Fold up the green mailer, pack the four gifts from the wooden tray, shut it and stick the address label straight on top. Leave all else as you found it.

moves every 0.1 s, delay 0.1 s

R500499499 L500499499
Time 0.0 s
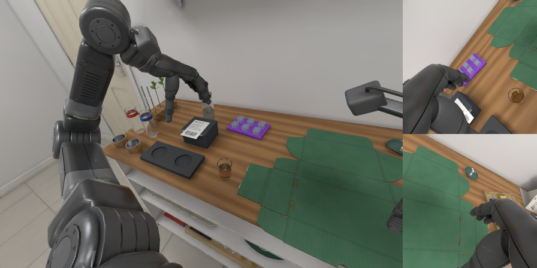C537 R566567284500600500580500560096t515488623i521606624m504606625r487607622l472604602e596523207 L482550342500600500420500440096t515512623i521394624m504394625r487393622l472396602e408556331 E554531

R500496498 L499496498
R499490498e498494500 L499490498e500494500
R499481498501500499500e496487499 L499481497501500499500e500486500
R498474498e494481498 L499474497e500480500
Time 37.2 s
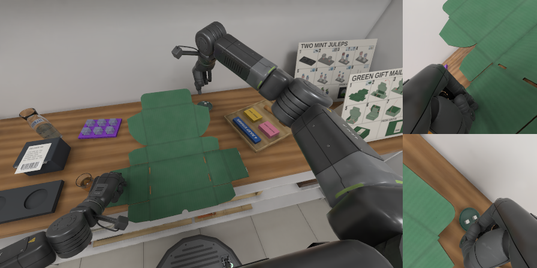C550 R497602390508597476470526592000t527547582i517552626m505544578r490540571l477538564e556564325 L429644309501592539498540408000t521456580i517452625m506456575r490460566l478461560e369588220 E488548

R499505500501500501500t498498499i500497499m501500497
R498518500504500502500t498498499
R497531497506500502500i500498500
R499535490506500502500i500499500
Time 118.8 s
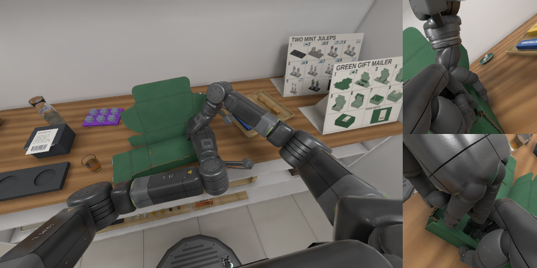C550 R499637355517598506408518466015t514534622i521563624m504565624r488567621l473569610e568595313 L503627342494587549513549414000t521456580i517448626m506456575r490460566l478461560e432608281 E488548

R500502501t506530486i499484495m500489497r500495500
R500503501t506530486i499482494m501488496r500495500l500496500
R501504502500500499500m501488496r500495498
R502504502r500494498
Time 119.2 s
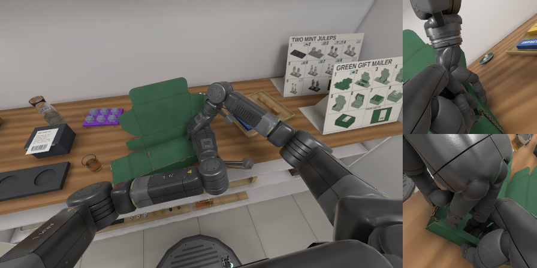C550 R499637355516598506408518466012t514536622i521562624m504565624r488565622l473564609e568595313 L504627342494587549513549414000t521456580i517448626m506456575r490460566l478461560e433608281 E488548

R504505502
R505506503 Li499496500
hold
R504506502500501498500
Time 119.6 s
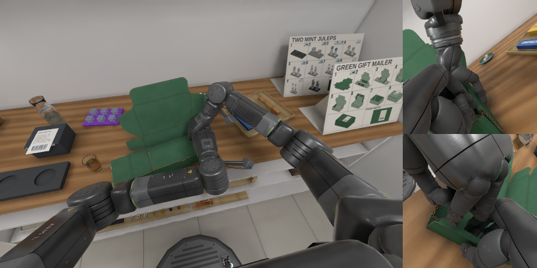C550 R500637355516598507408518465011t515537622i521562624m504565624r487564621l473564609e569595313 L504627342494587549513549414000t521456580i517448626m506456575r490460566l478461560e433608281 E488548

Li499497500
Li499497500
Li499497500
Li499497500
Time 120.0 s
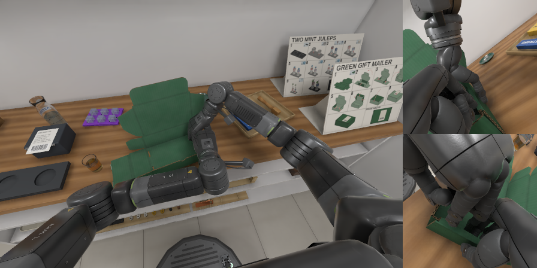C550 R500637355517598507408518465011t514537622i521562624m504565624r487564621l473564609e569594313 L504627342494587549513549414000t521456580i517448626m506456575r490460566l478461560e433608281 E488548

hold
Rm500488495
Li499498500
Li499498500
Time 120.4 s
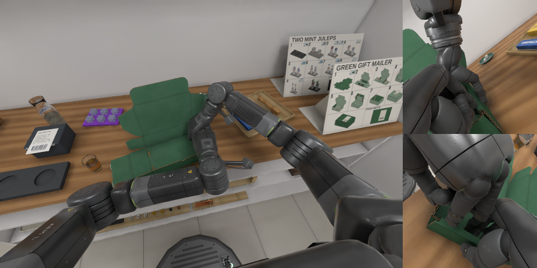C550 R500637355517598507408518465011t514537622i521562624m504565624r487564621l473564609e569594313 L504627342494587549513549414000t521456580i517448626m506456575r490460566l478461560e433608281 E488548

Li499498500
Rt504522490i500487495m500491496r501496499 Li499498500
R502505502500500499500t501508498i500496499m500497499r500499500 L497512503497498501500
R499505501500498499500t500499500i500501500m500501500r500501500l500501500 L497512503497496501500
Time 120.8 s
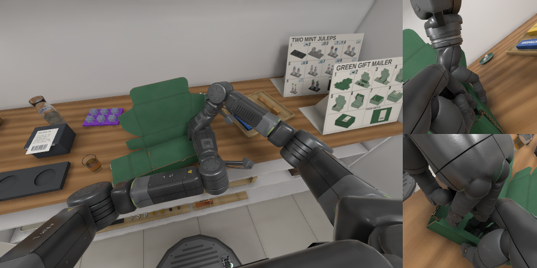C550 R500637355517598507408518465012t514537622i521563625m504565624r487565622l473564609e569594313 L504627343494587549513549414000t521456580i517449625m506456575r490460566l478461560e433608281 E488548

R497504500499497499500t500499500m500501500r500501500l500502500 L497511503497494501500
R495504499499497500500t500499499i500501500m500502500r500502500l500503500 L497511503497494501500i499499500
R494502499499497500500t500500499i500502500m500503500r500503500l500503500
R493501499500497500500t500496500i500505500m500505500r500505500l500506500
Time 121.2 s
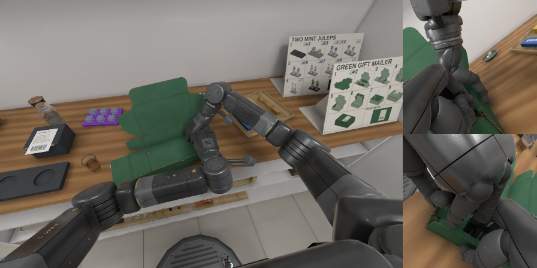C550 R498637354516598507409518462019t514531623i521565625m504567624r487566622l473566609e567594313 L503627342491587548518548414000t521456580i517450625m506456575r490460566l478461560e435609281 E488548

R494500499500498500500t501495501i500506501m500503501l500506500
Rt501495501i500506501m500501501 Li499497500
Rt501496501i500505501 L496512502i499497500
Ri500501500 L496514502
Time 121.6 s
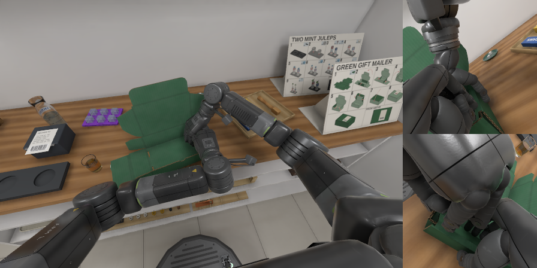C550 R497637354516598508410518460032t515523624i521572626m504570625r487571622l473572609e566594313 L504627342491588547518548414000t521456580i517450625m506456575r490460566l478461560e436609281 E488548

Ri500498500
Rt500501500 L496514501498499501500i499496500
Ri500498500
hold
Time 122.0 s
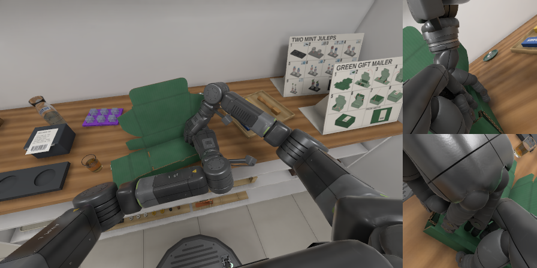C550 R497637354516598508410518460033t515522624i521571626m504570625r487571622l473572609e566595313 L504627342491587548519549415000t521456580i517449625m506456575r490460566l478461560e436609281 E488548

hold
R500501502t500505500i500494500m500495500r500495500l500495500
R501502502
R502502502t500499500i500494500m500495500r500495500l500495500 L496512503
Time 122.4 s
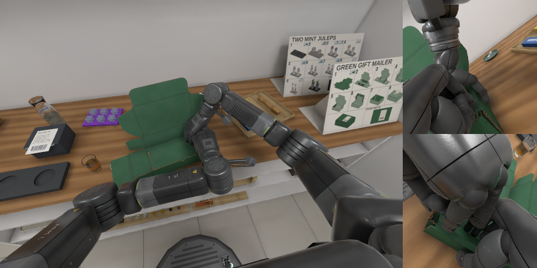C550 R497637354516598508410518460027t515524625i521567626m504567625r487567622l472569609e566595313 L504627342491587548519549415000t521456580i517449625m506456575r490460566l478461560e436609281 E488548

R502502502t500501500i500498500m500499500r500494500l500494500
R502502503500500499500t501515496i500491497m500497498
R503502503t500510498i500495498m500499499r500496500
R502502502t500506499i500496499m500498500l500498500 L496512502
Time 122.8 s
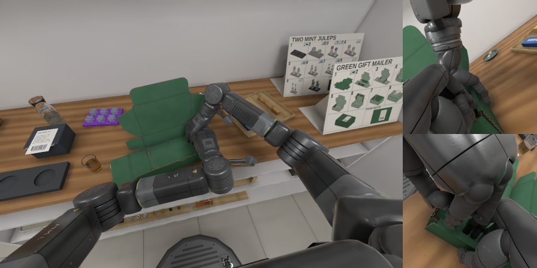C550 R498638354517598508410518460019t516529623i521563625m504564624r487562622l472563609e566595313 L504627342491587548519549415000t521456580i517450625m506456575r490460566l478461560e436609281 E488548

R502502502t500504499i500497499r501497499
R502503502t500505499i500495499m500498500r501496499
R502503502500500499500t500507499i500494499l500499500 Li499496500
R503503502t500507498m500497499
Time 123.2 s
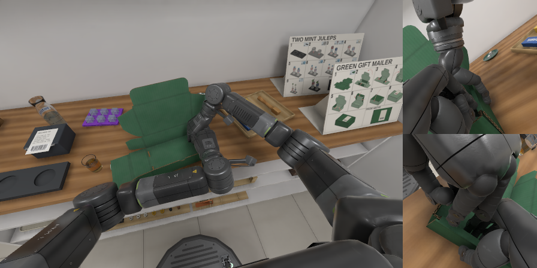C550 R499638355517598508410518459016t515532623i521562625m504563625r488561622l472561609e567595313 L504627342491587548519549415000t521456580i517449625m506456575r490460566l478461560e436609281 E488548

R504504503t501509498i499492498m500497499l500498500
Rt501510498i499491498m500496499r500496498
Rt501511497i499490497
Rt501511497m501495499 Li499497500
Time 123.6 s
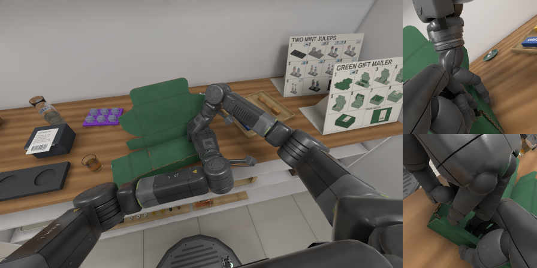C550 R499638355517598508411519459014t516533623i521562625m504563625r488561622l472560609e567595313 L504627343491587548519549415000t521456580i517449625m506456575r490460566l478461560e436609281 E488548

Rt501512496i500489496 Li499497500
Rt501513495m500495498 Li499497500
Rt501515495i500488496
hold
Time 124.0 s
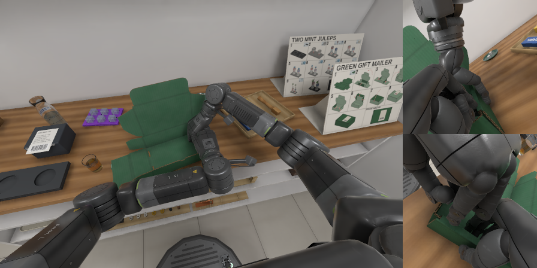C550 R499639355517598508411518459013t516533623i521561625m504562625r487560621l472559609e567595313 L504627343491587548519549415000t521456580i517449625m506456575r490460566l478461560e436609281 E488548

Rt502516495m501494498
Rt502517494i499487496
Rt502518493i499486495
Rt502519493m500493497r500495498 Li499498500
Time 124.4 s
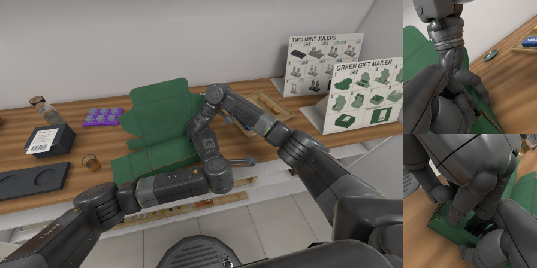C550 R499639355517598508411518459013t516533623i521561625m505562625r487561621l472559609e567595313 L504627343491587548519549415000t521456580i517449625m506456575r490460566l478461560e436609281 E488548

R502503502t501510497i500493498m500497499r500498499 L496511503
R501502501t500499500i501500500m500500501r501500500
R499500501t500499500i500501500m500501500r500501500l500501500 L497510503
R497499500500500500500t500499500i500502500m500502500r500502500l500502500 L497510503
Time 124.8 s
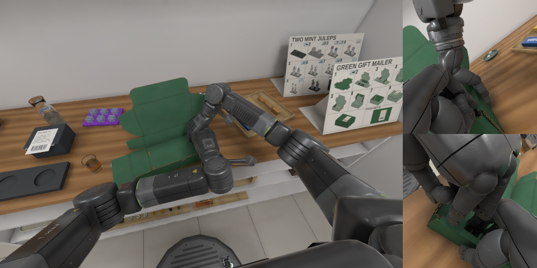C550 R499638355517598508411519459015t516532623i522562625m504563625r488561621l472559609e567595313 L504627343491587548519549415000t521456580i517449625m506456575r490460566l478461560e436609281 E488548

R495498499499500501500t500499500i500502500m500503500r500503500l500503500
R494496498t500498500i500503500m500503500r500503500l500504500
R494496499t500494500i500506500m500505500r500508500l500508500 L497510502
Rt500495500m500505500l500509500
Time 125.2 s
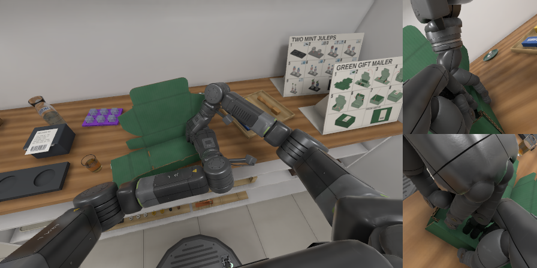C550 R498638354516598507410518459024t515527624i521565625m504566625r488565621l472564609e566595313 L503627343490587548519549415000t521456580i517450625m506456575r490460566l478461560e436609281 E488548

Rt500496500l501508500 L497511502
L497512502i499496500
L497513502
Rt500501500
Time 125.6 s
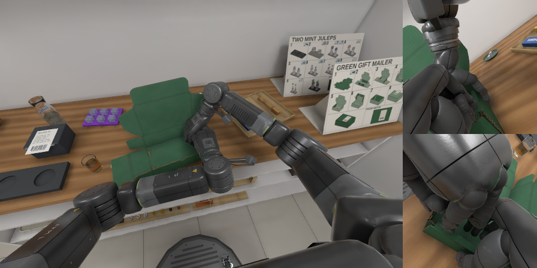C550 R497637354516598507410518459033t515522624i521570625m504570625r487571621l473573610e565594314 L504627343491587548519549415000t521456580i517450625m506456575r490460566l478461560e436609281 E488548

hold
L496513502
Li499496500
hold
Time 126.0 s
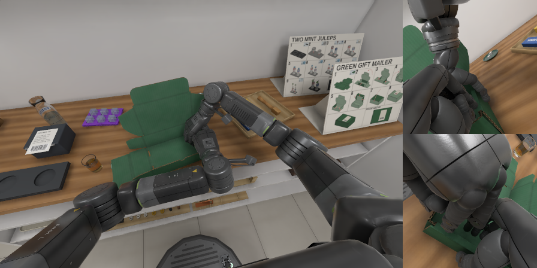C550 R497637354516598507410518459033t515522624i521570625m504570625r487571621l473573610e565594314 L504627343491587548519549415000t521456580i517449625m506456575r490460566l478461560e436609281 E488548

hold
R501501501t500505500i500495500m500495500r500496500l500496500
R502502502
R502502502t500499500i500495500m500495500r500496500l500496500
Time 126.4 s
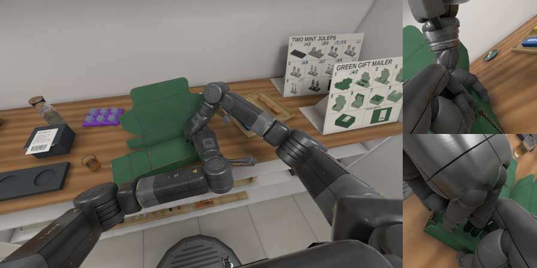C550 R497637354516598507410518459028t515524624i521567625m504568625r487569621l473571610e566594314 L504627343491587548519549415000t521456580i517449625m506456575r490460566l478461560e436609281 E488548

R501502502i500495500m500495500r500496500l500495500 L496512502
R501502502i500495500m500495500r500496500l500495500
R502503502500500499500t500499500i500495500m500495500r500496500l500495500
R502502502i500495500m500495500r500496500l500494500
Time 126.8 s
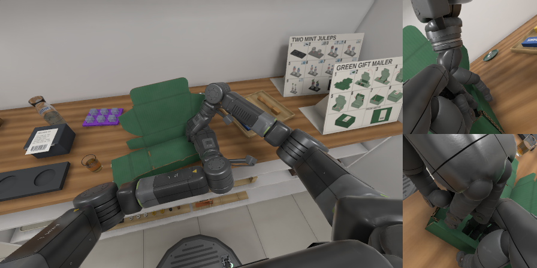C550 R498638355516598507410518459024t515522624i521561625m504561625r487563621l473565610e566595313 L504627343491587548519549415000t521456580i517449625m506456575r490460566l478461560e436609281 E488548

R502502502m500495500r500496500l500494500
R503502503t500506499i499497499m500499499r500493500l500494500
R504503503501500499500t501519495i499491496m500496497 L496511503
R505504503t503531490i499484493m500493496r500496500
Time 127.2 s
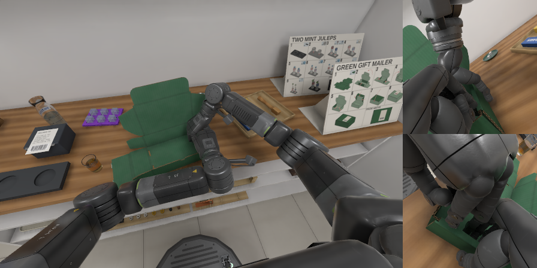C550 R499638355516598507411518459018t515526624i521559626m504559625r487557622l472557610e566594313 L504627343491587548519549415000t521456580i517448626m506456575r490460566l478461560e436609281 E488548

R505504503t504534485i499480490m500490495r501494498 L496511502
Rt504532486r501493497
Rt504533485i497477490m501488495l500497500
Ri496480492m501491497 Li500499500
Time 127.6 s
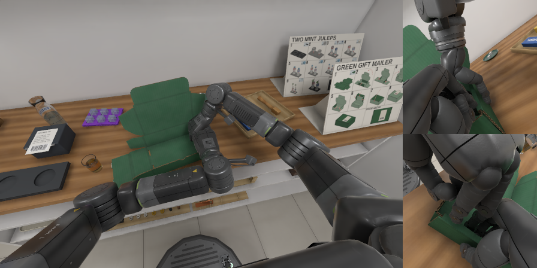C550 R500639356517598508411519459004t516536622i524555624m504555623r488555621l472556610e567594313 L504627343491587548519549415000t521456580i517448626m506456575r490460566l478461560e436609281 E488548

Rl500497500
Rm500490496
Ri499479490
hold
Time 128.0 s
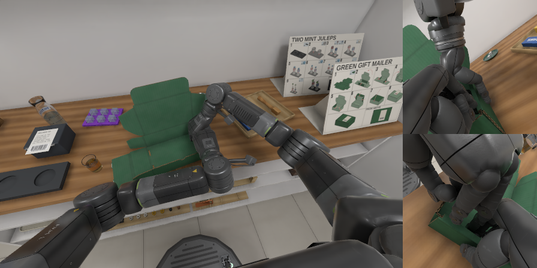C550 R500639356517598508411519459004t515535622i520554625m503555624r488554621l472553610e567594313 L504627343491587548519549415000t521456580i517448626m506456575r490460566l478461560e436609281 E488548

Li500500499
hold
hold
Rt504524490i500485493m502492496r500497499 L497514502
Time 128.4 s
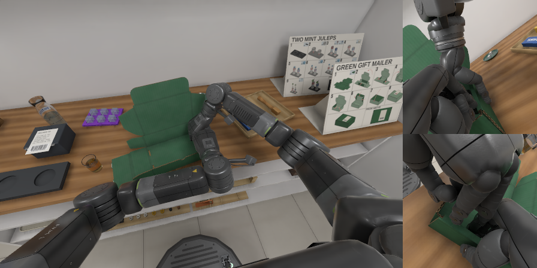C550 R500639355517598508411519459004t514535622i520554625m503554624r488554621l472553610e567595313 L504627343491587548519549415000t521456580i517448626m506456575r490460566l478461560e436609281 E488548

Rt503516494i500489495m501494497r500498499 L497516502
Rt503510497i501492497m501496498r500499500 Li500500499
Rt502506499i501494498m500497499 Li500501499
Rt502504500i500496499 L496516502
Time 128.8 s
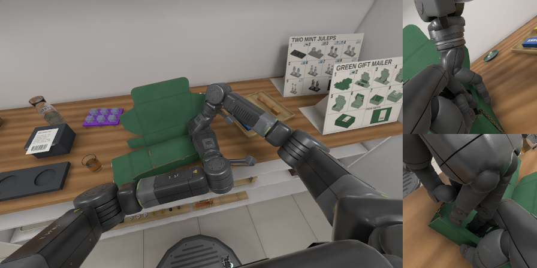C550 R500639356517598508411519459005t515534622i521554625m504555624r487554621l472553610e567595314 L504627343491587549519549415000t521456580i516448626m506456575r490460566l478461560e436609281 E488548

Rt501502500m500498499
Rt501501500i500497499 Li500502499
Rt501501500r500499500 Li500502499
Rt501500500i500498499m501499499 Li500502499
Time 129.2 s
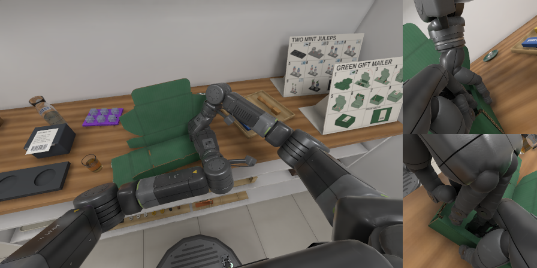C550 R500639356517598508411519459007t515533623i521555625m504555624r487554621l472553610e567595313 L504628343491587549519549415000t521456580i517448626m506456575r490460566l478461560e436609281 E488548

hold
Rm500499500 Li500503499
hold
Rt501509497i499494498m500497499r501498499 L496510502e498499501
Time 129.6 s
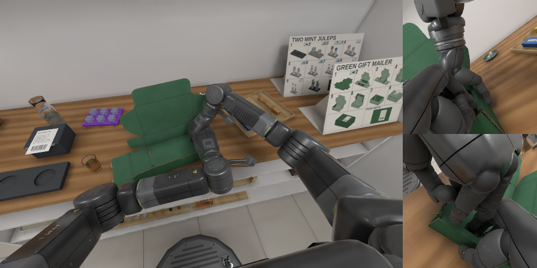C550 R500639356517598508411519459008t516532624i521555625m504555624r487554622l472553610e567595313 L504628343491587549519549415000t521456580i517448626m506456575r490460566l478461560e436609280 E488548

Rt502522492i499487495m501493497r501497499 L496502502e498496504
Rt504533484i499480491m501490494r501495498 L497494502
L498486501i500502499
R506501500500502499500t504534484i499479491m500488495l500498500 L504482500499501500500e503491508
